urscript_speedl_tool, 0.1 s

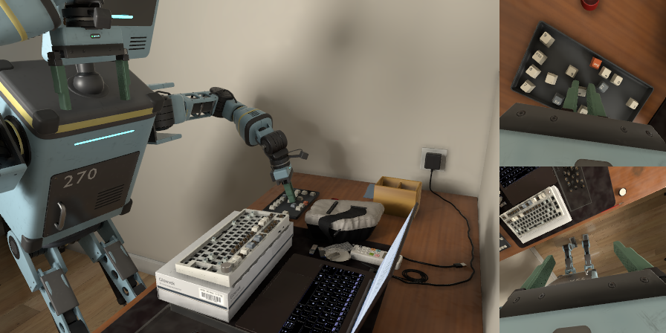R -281 103 737, 1 100 0, -61 0 -79, 110. L 135 549 1315, 30 95 -6, -20 0 -98, 17. Base. Camera 1319, -1 31 95, 100 2 0

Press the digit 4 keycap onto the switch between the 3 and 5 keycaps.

speedl(in_tool([0.000, 0.000, 0.000, 0.00, 0.00, 0.00]), a=5) # right
rq_move(0) # right
speedl(in_tool([0.000, 0.000, 0.000, 0.00, 0.00, 0.00]), a=5) # left
rq_move(223) # left
set_base([0.000, 0.000, 0.00])
